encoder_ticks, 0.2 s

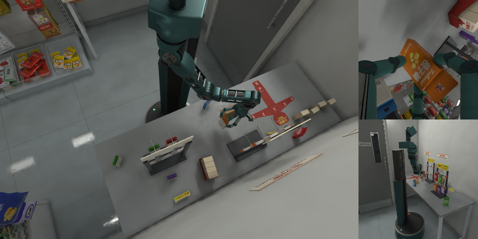R joints -89 31 77 -4 -110 136, 164 383 124, 47 -52 -71, 47 -54 70, 57, tips 0 -32 151, 34 20 152, -34 20 152. Torso joints 753. Base. Camera 641 107 1226, -35 -1 -94, -21 97 7
1036,2399,2922,2007,791,3600,57,0,-32,151,34,20,152,-34,20,152,753,0,0,2048

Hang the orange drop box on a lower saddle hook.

1012,2398,2924,2002,796,3509,42,0,-32,152,26,15,151,-26,15,151,753,0,0,2048
